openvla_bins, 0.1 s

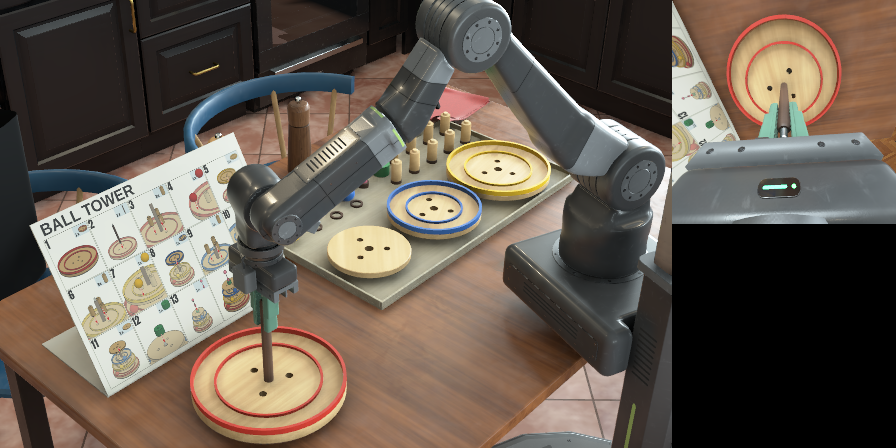R -109 147 1612, 1 84 55, 66 41 -63, 15. Base. Camera 1152, -1 -84 -55

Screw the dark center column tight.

128 128 128 128 128 128 69 128 128 128
